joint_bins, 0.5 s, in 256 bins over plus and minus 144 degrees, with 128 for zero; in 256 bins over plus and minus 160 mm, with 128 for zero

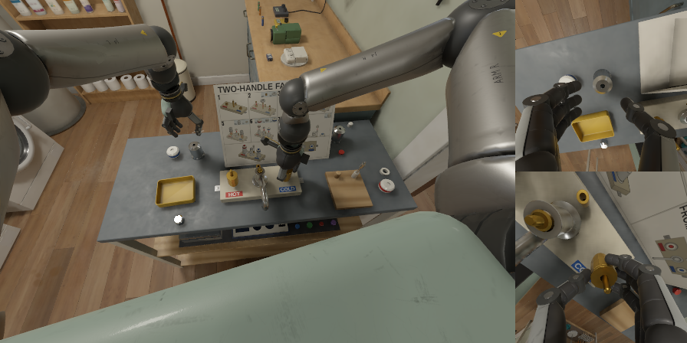R joints 103 39 -122 121 -68 -8 -147, 445 -216 90, 7 -8 -99, 71 -69 11, 32, tips 0 -23 144, 23 14 145, 0 27 147, -23 15 145. L joints 104 1 -131 56 -61 33 -147, 672 82 142, 1 0 -100, -44 -90 0, 58, tips 0 39 145, 23 -37 146, 0 -37 147, -23 -37 146. Torso joints 761. Base. Head -16 58. Camera 123 -20 673, 51 -14 -85, -27 -96 0

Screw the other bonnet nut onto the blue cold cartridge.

128 128 128 128 128 128 128 33 128 128 129 128 128 128 128 128 128 128 128 128 128 128 128 128 128 128 128 118 128 128 128 128 128 128 128 128 128 128 128 128 128 128 128 128 128 128
